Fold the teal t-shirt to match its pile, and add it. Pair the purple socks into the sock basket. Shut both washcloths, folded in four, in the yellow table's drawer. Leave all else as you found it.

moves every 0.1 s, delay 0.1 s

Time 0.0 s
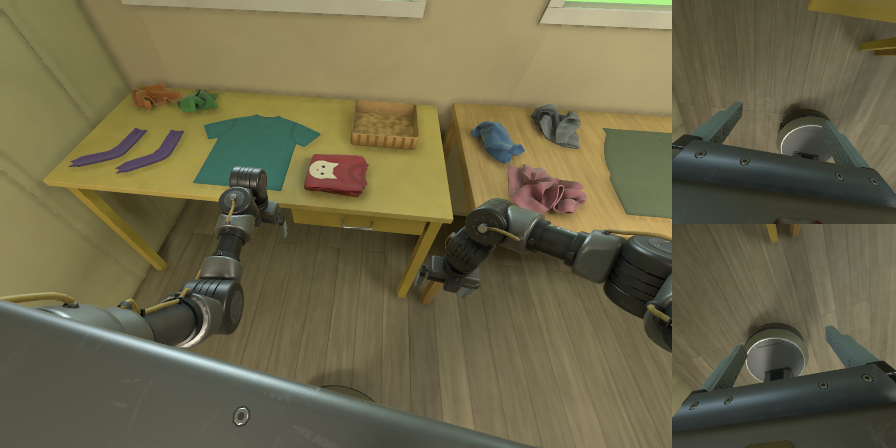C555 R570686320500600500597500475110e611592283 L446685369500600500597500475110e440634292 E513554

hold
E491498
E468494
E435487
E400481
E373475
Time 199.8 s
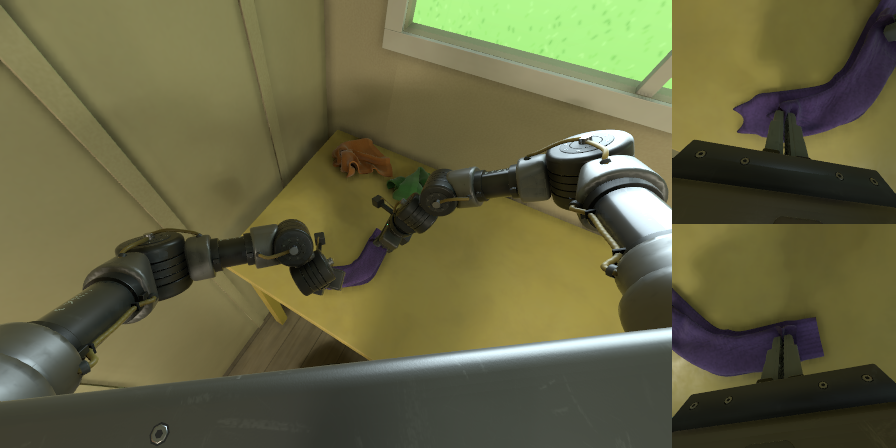C558 R530688345470594517550500587003e597582318 L493688318510594533596500472004e423613294 E494557

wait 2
R501500501500500500510 L500499500500500500503
R501500503500500500513 L499500500500500500512
R502500505 L497500500
R503500506500500500515 L495500500500500500514
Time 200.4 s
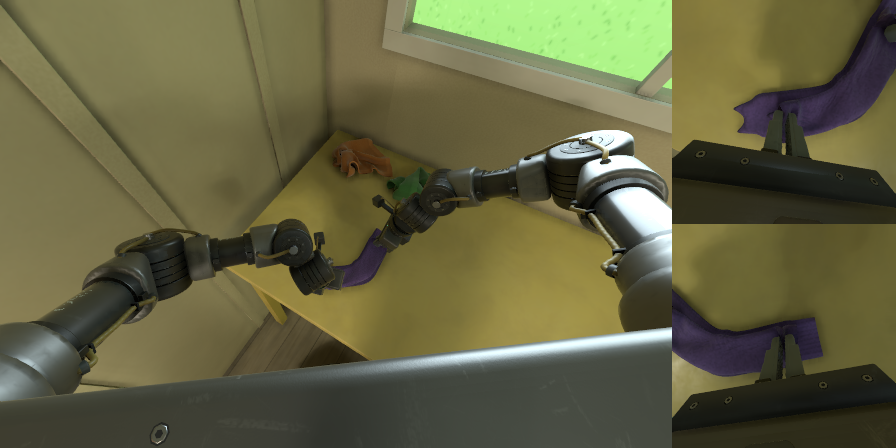C558 R530688346470594517550500587013e597582318 L492688319510594533596500472014e422613295 E494557

R504500506 L493499500
R503500506500500500509 L493500500500500500509
R503499505 L492500500
R504498505500500500510 L492499500501500500507
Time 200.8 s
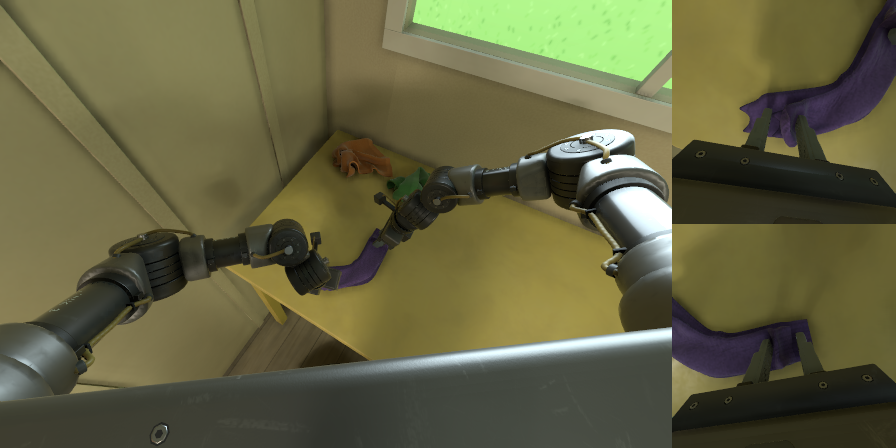C558 R532688348470594517550500586037e597582318 L490688319510594533596500472037e420613294 E494557

R506494505500503500500e504493501 L489493501503501500500
R508488505501506501507e509490500 L486486502505501499503
R510481504501507501500 L483477502506501498500
R511476502501507501507 L482471501506502498504
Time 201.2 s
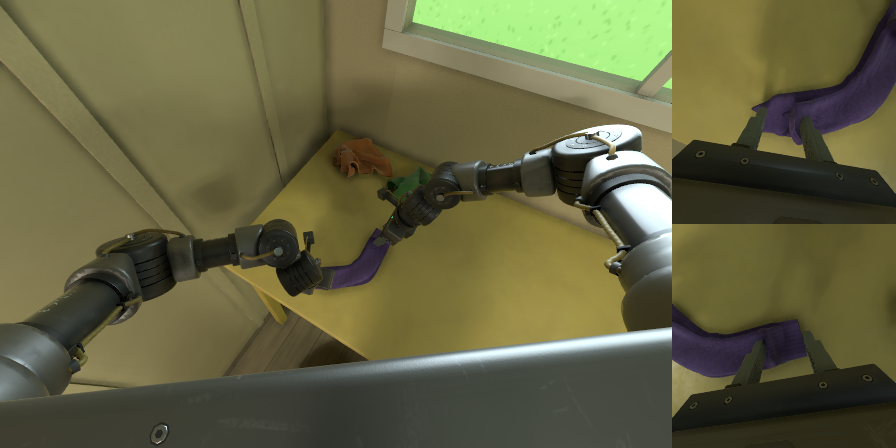C558 R534685350470594519554500584054e598580318 L486685319511593536596500471047e415612294 E494557

R511475499501507501500 L480470500506502498500
R511479496501508502505 L478473500506502498500
R512485494500511501500 L476479500505503499500
R512489492499515500506 L474484499504504499505
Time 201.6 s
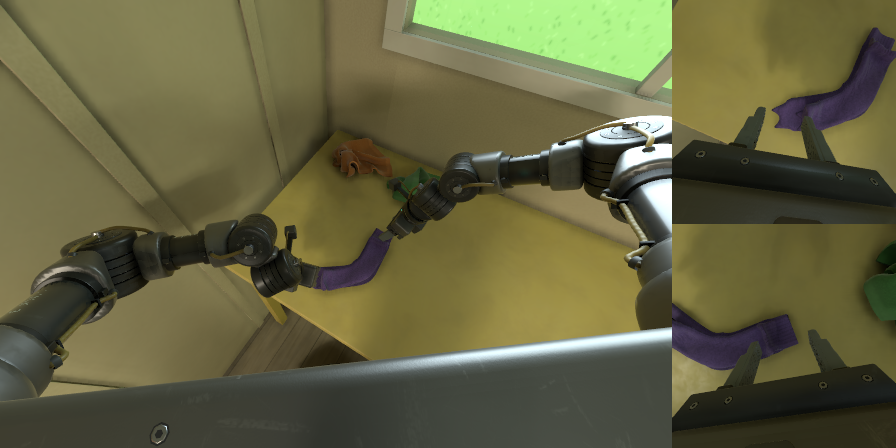C558 R539676350471593523562500579066e606575316 L478674319515589543595499469051e404608293 E494557

R513491489499517499500 L470488497503505499500
R514492486499517499505e510494496 L466490495502505499503
R516493483499517499500e510495495 L464490494502505499500
R516494483499517499503 L463491494502505499500
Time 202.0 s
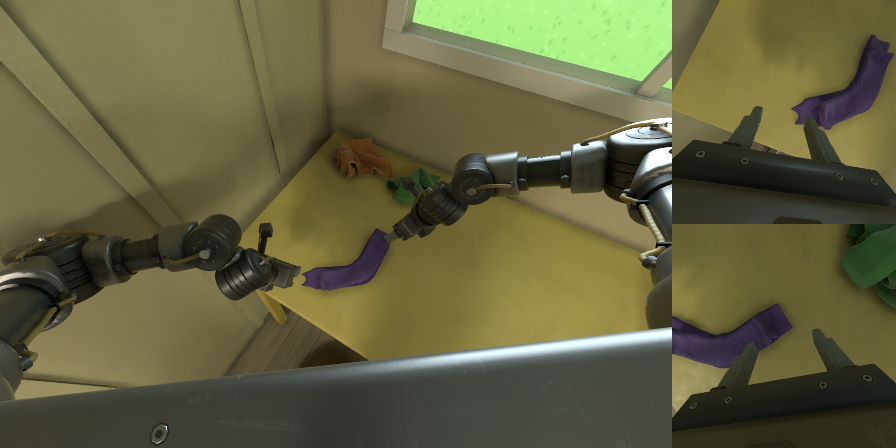C558 R544672346477593528578500563077e611573313 L466668319519587546593500463059e388604288 E494557

R494501505500495500500 L499500500500500500500
R486503513
L500500500
hold
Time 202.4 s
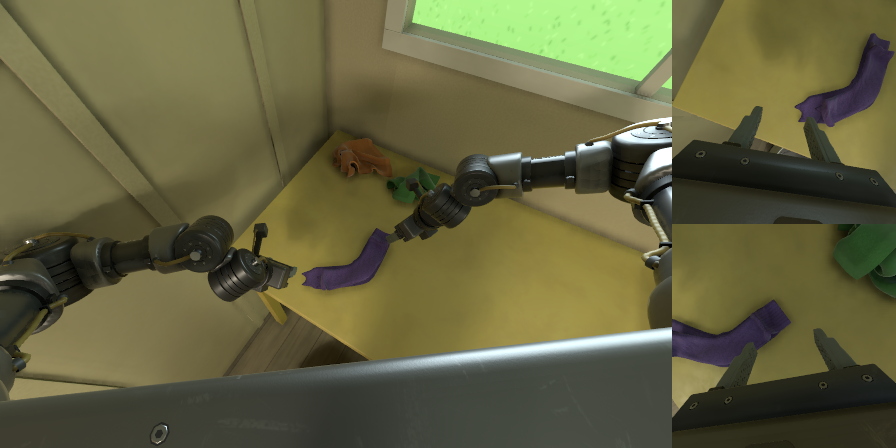C558 R544672346478593529579500561080e611573313 L465667319519587547593500462059e388604288 E494557

hold
Le500504496
Le501514488
Le503523480
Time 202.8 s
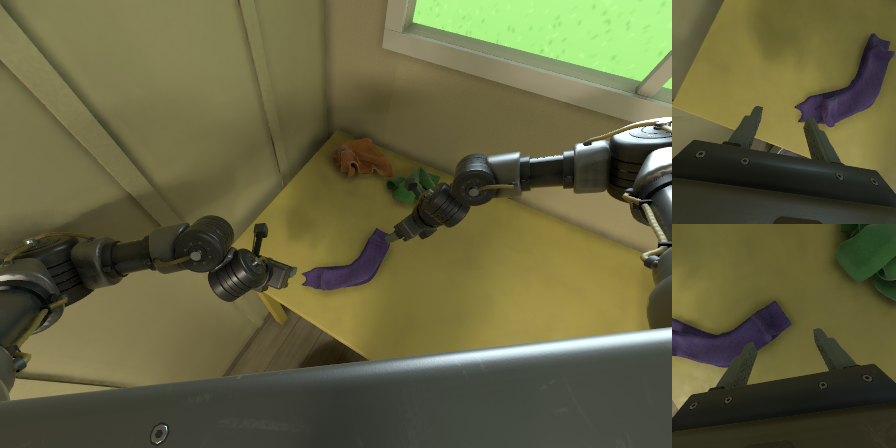C558 R544672346478593528579500562080e611573313 L465668318519587546593500462059e388604288 E494557

Le505527477
Le507527476
L501500500e510527477
Le512526476
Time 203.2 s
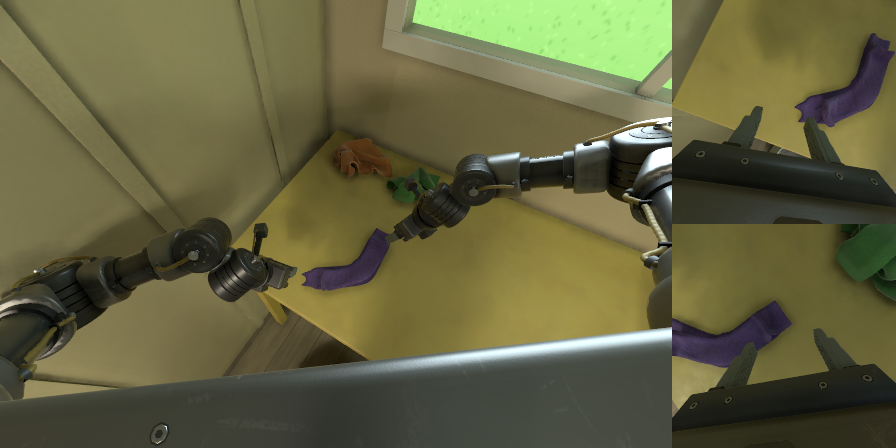C558 R544672346478593528579500562080e612573313 L465668318519587546593500462059e389614279 E494557

Le514525477
Le515523478
hold
hold
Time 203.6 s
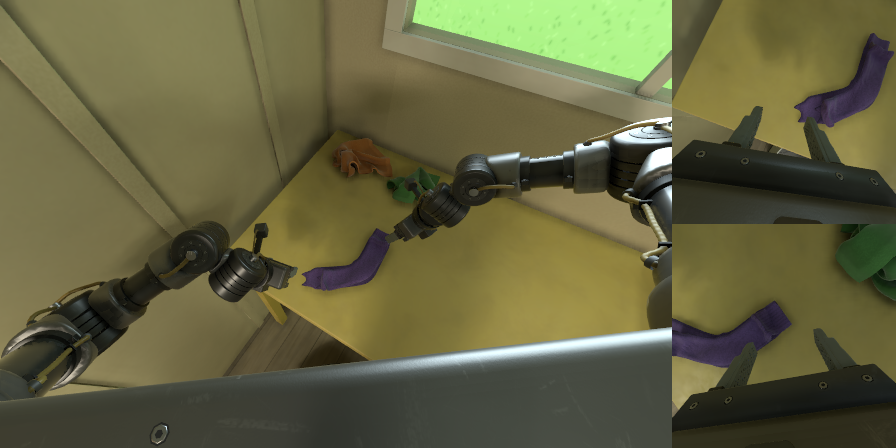C558 R544672346478593528579500562080e611573313 L466668318519587546593500462059e395624270 E494557

hold
R499500499
R493501494
R486502488500501500497
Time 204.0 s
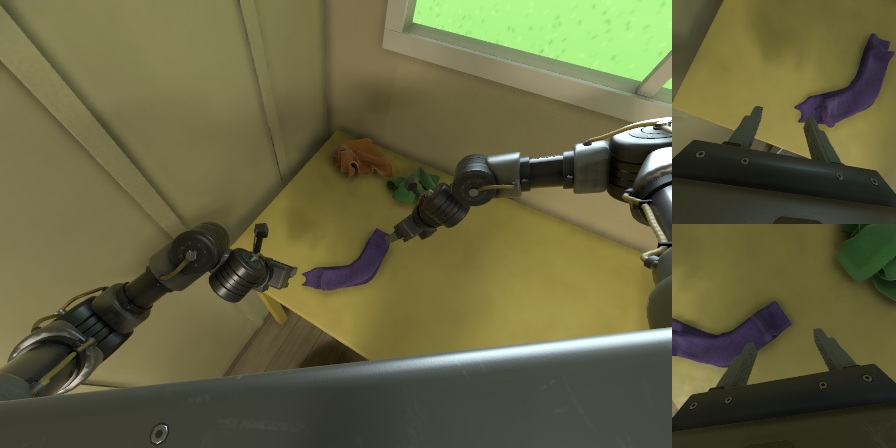C558 R544672345478593528579500562080e611573313 L466668318519587546593500462059e396625269 E494557

R477503480499502499500
R470504475499503499497e475509511
R466505472499503499500e469511512
R466507471499503499500e467513511
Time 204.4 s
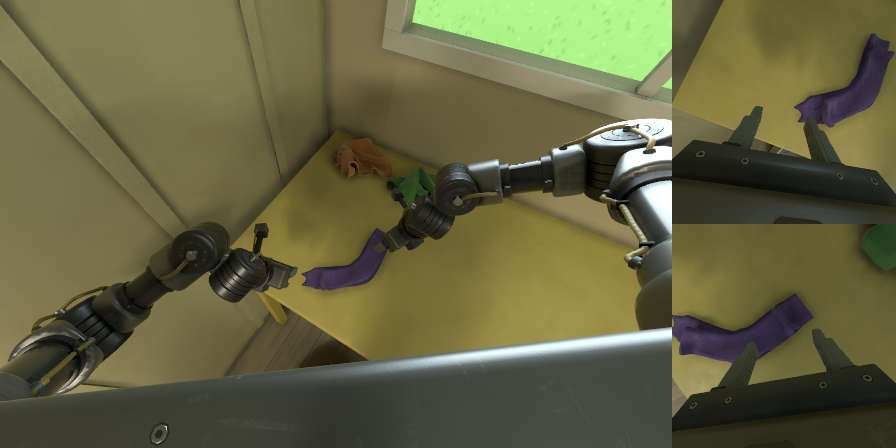C558 R534673337479594528581500559076e605576316 L466668318519587546593500463059e396625269 E494557

R467508472498504499500e463514510
R468509472498504499496e460514509 L500500499
R471512479499504499500
R476517485499503499500
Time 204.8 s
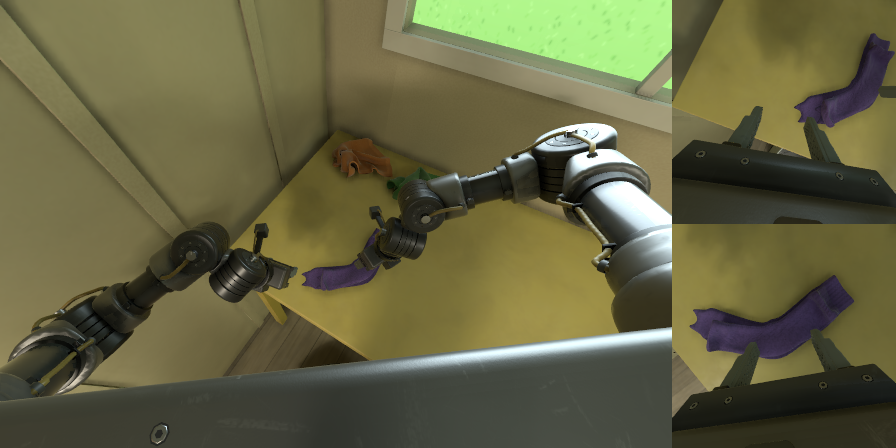C558 R521677326482595527583500555072e591581320 L466668318519587546593500463059e396625269 E494557

R483521491499502499500
R490522496
R496518499
R499512500
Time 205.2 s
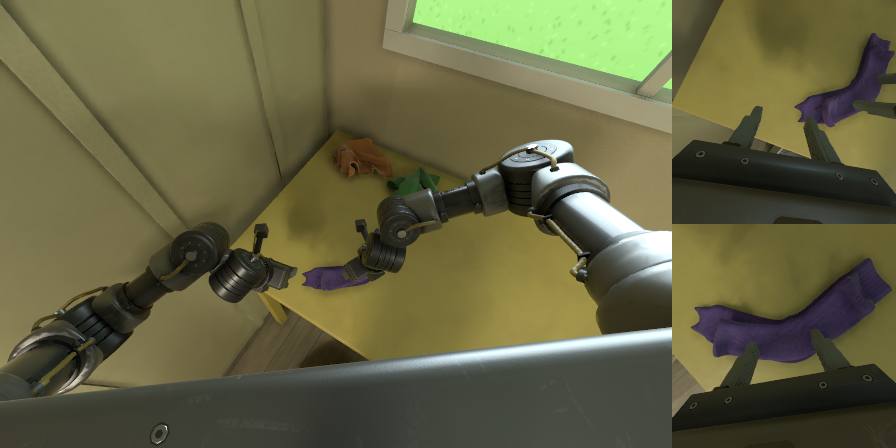C558 R514685323484595527585500553072e581589320 L466668318519587546593500463059e396625269 E494557

R499508500
R500508499
R500507499
R500505500
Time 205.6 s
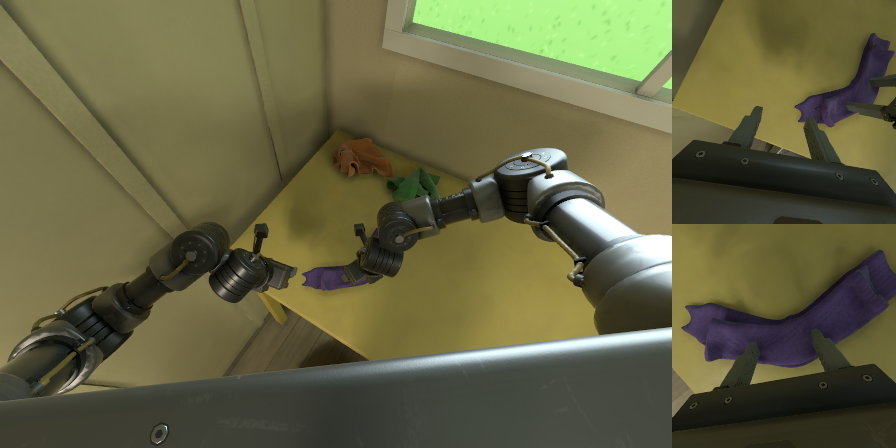C558 R514689323484595527585500553072e581592318 L466668318519587546593500463059e396625269 E494557

hold
R500501500
hold
hold
R500501500
R500502500
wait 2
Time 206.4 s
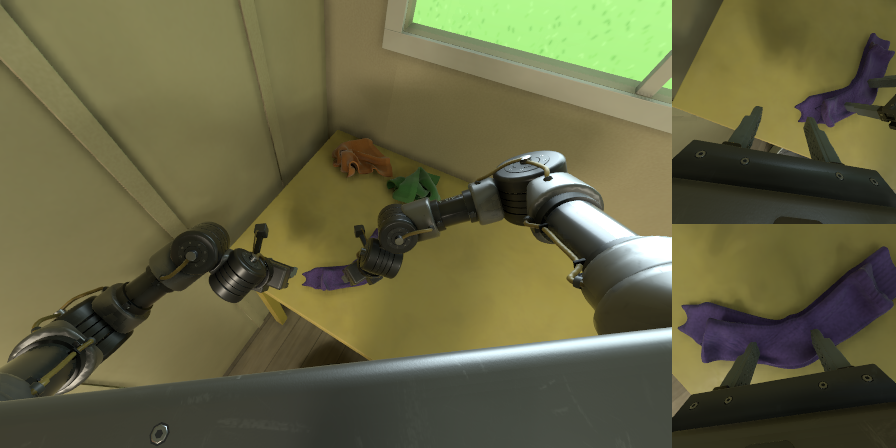C558 R514690323483595527585500553072e581593318 L466668318519587546593500463059e396625269 E494557

hold
hold
R500501500500500500496
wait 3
R500502500500500500492
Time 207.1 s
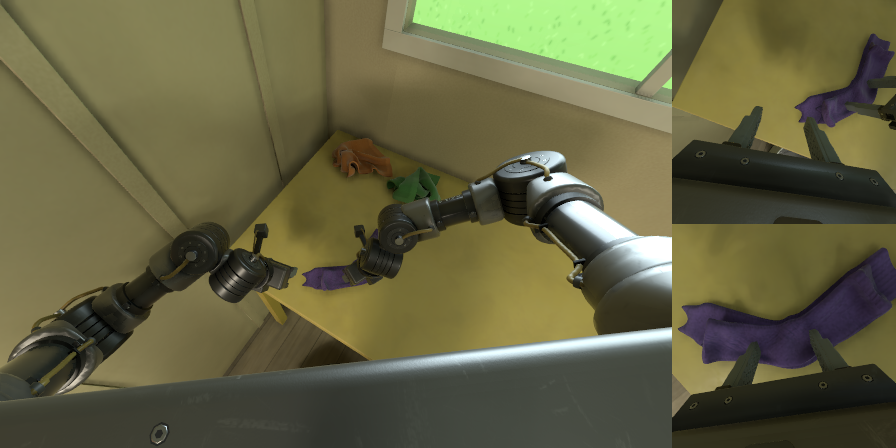C558 R514690323483595527585500553069e581593318 L466668318519587546593500463059e396625269 E494557

hold
hold
hold
R501501500499500500494
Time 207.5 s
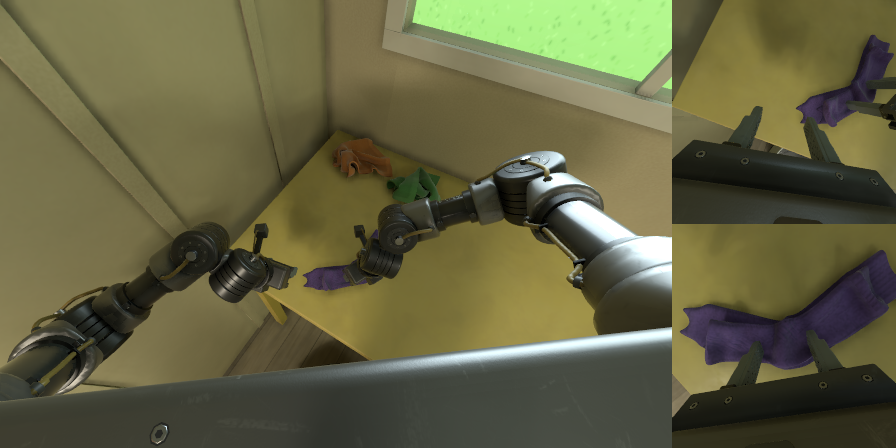C558 R514690323483595527585500553061e581593318 L466668318519587546593500463059e396625269 E494557

hold
hold
hold
R500502500500500500493
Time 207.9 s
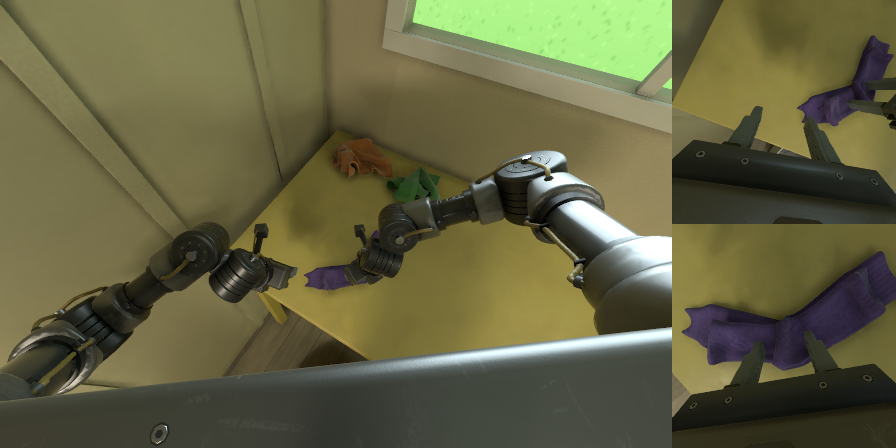C558 R514690323483595526585500553055e581593318 L466668318519587546593500463059e396625269 E494557

hold
R500501500
hold
R500501500500500500493
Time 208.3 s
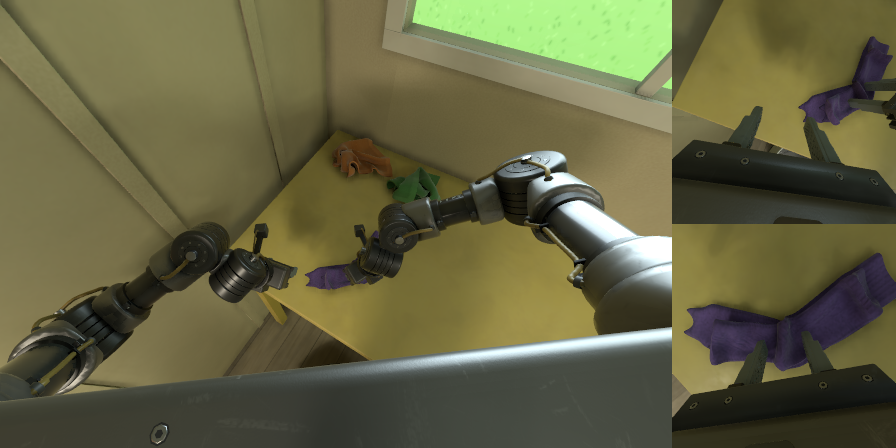C558 R514690323483595526585500553048e581593318 L466668318519587546593500463059e396625269 E494557

hold
hold
hold
R500502500500501500494
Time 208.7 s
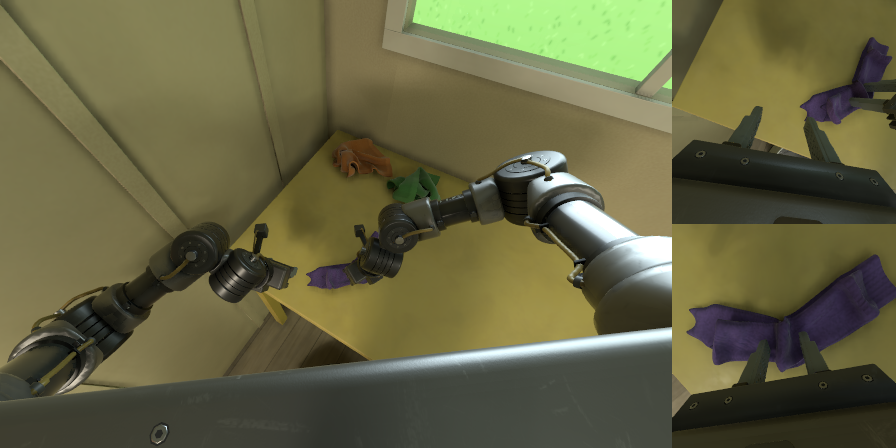C558 R514690323483595526585500553041e581593318 L466668318519587546593500463059e396625269 E494557

Re497498502
R500501500500500500500
hold
hold
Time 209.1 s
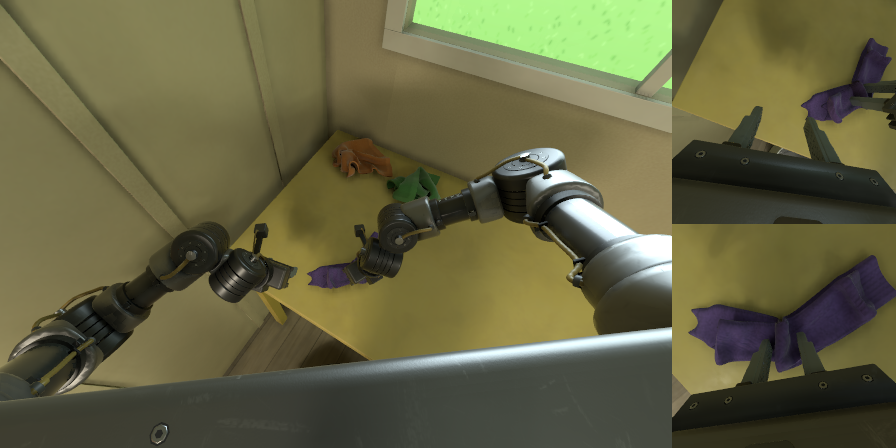C558 R514690324483595527585500553036e580592319 L466668318519587546593500463059e396625269 E494557

R500502500500500500493
hold
hold
hold
R501501500500500500493
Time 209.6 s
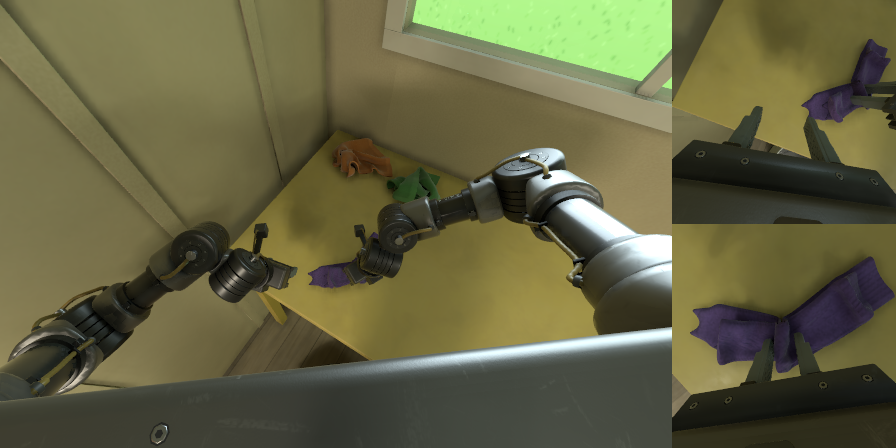C558 R514690324483595527585500553029e580592319 L466667318519587546593500463059e396625269 E494557

hold
hold
hold
R500502500500500499493
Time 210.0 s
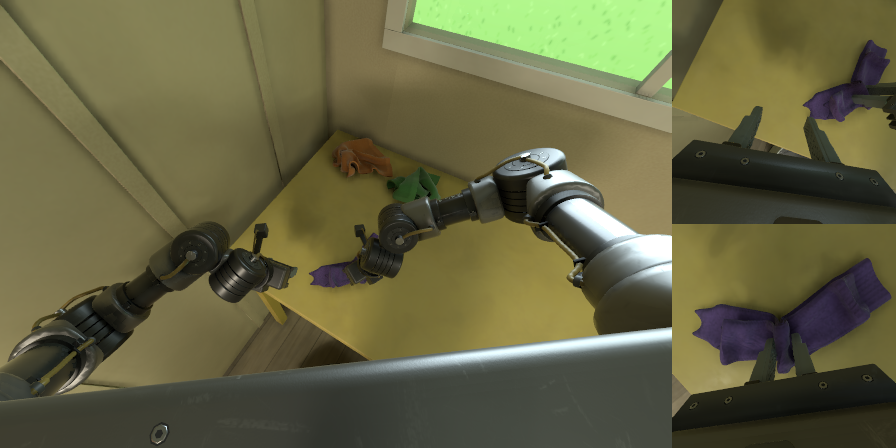C558 R514690323483595527585500553022e580592319 L466668318519587546593500463059e396625269 E494557

hold
hold
hold
R500501500500500500494
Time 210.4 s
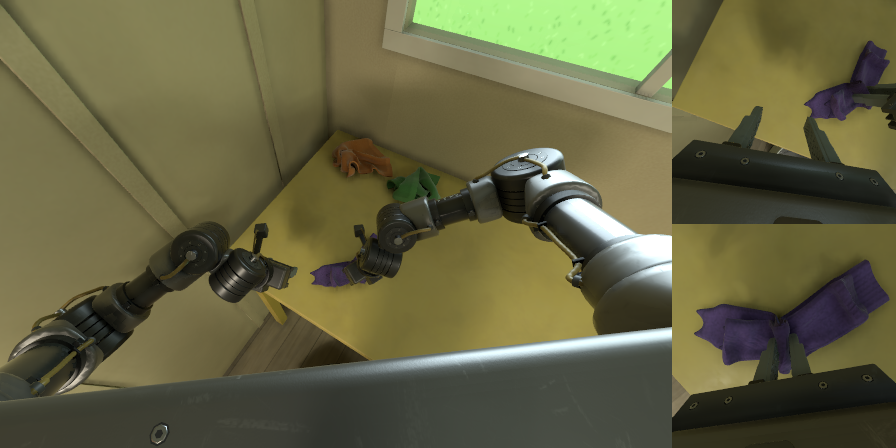C558 R514690324484595527585499553016e580592319 L466668318519587546593500463059e396625269 E494557

hold
hold
R501502500
R501502500500500500496
hold
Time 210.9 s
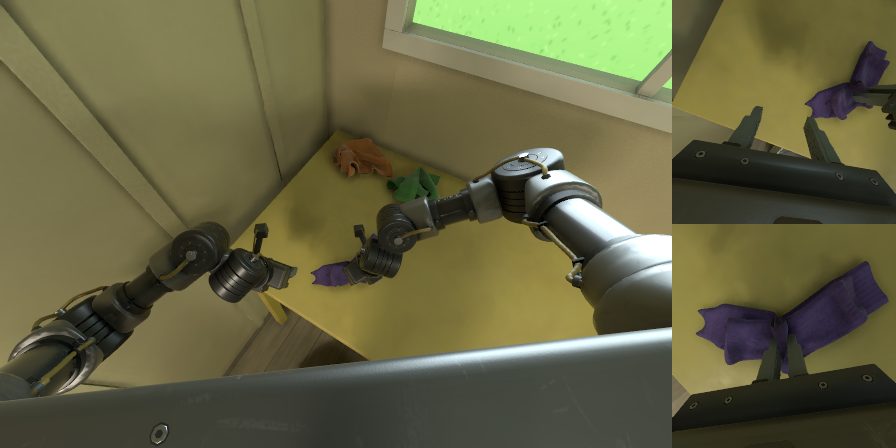C558 R514690323484595527585500553008e580592319 L466668318519587546593500463059e396625269 E494557

hold
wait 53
R501495500
R501488500500500501500
R500479501501500501500
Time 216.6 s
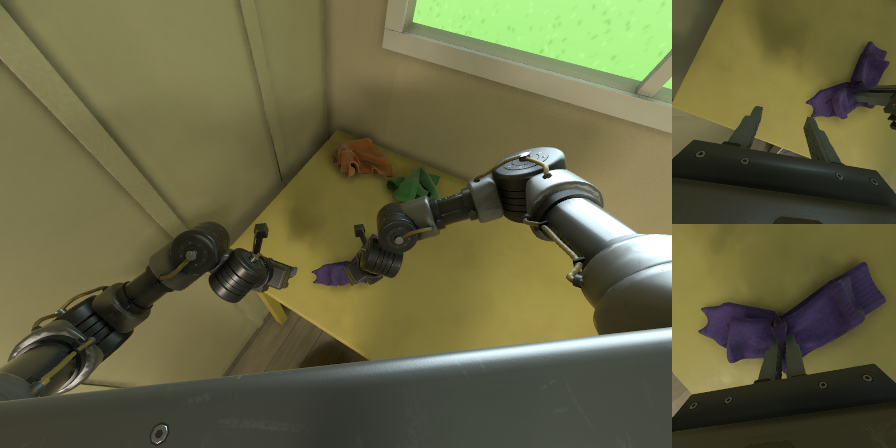C558 R514688323484595527585500553007e580592319 L466668318519587546593500463059e396625269 E494557

R500473500502499501500
R500470500502499502500
R502469500502499502500e505479507
R502469500502500501500e503479508
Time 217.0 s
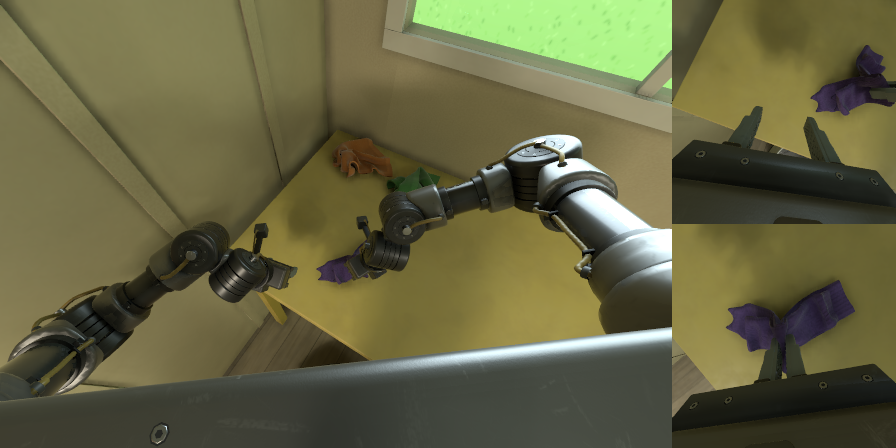C558 R514678323481594529584500554007e583587320 L466668318519587546593500462059e396625269 E494557

R502469500502500501500e501480507
R503469500502500501500e504480507
R504468501503499501500e504478507
R506466501503500502500e505475506
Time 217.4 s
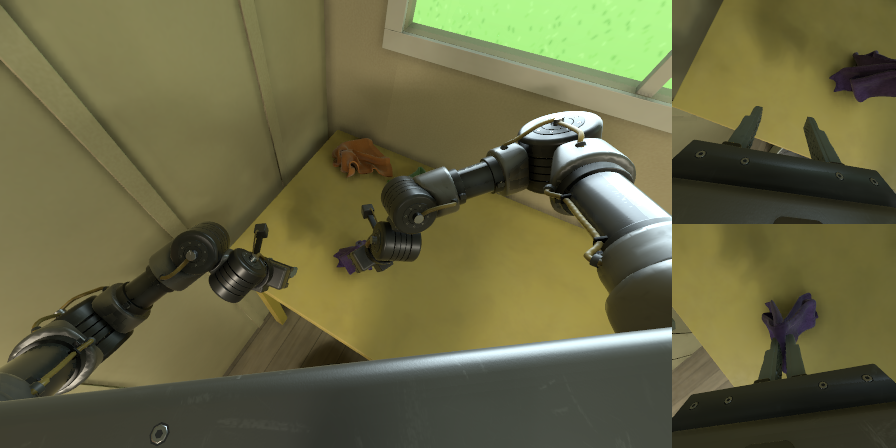C558 R516665323479593532584500554007e584578323 L466668318519587546593500463059e396625269 E494557

R508466501503500502500
R511465502503500502500
R513466502503500502500
R517467503503500502500
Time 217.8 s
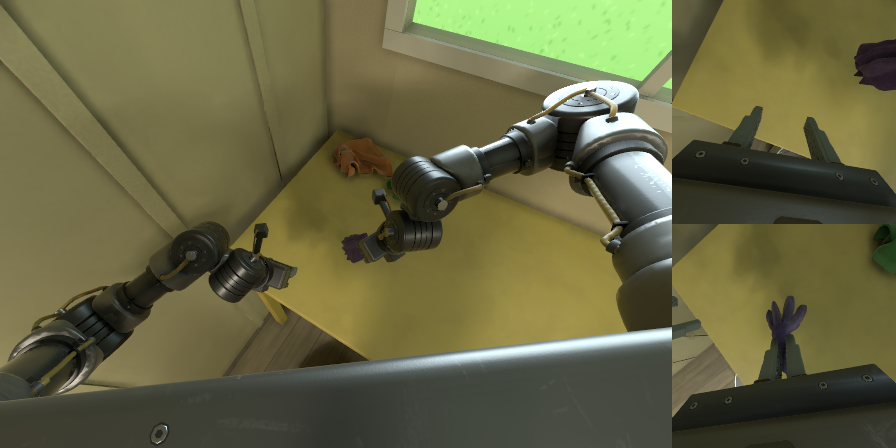C558 R519651324477590536584500554007e587568325 L466668318519587546593500463059e396625269 E494557

R520470503503500502500
R526473504503503502500
R531475505503505502500 L500500500
R536479506503506501500
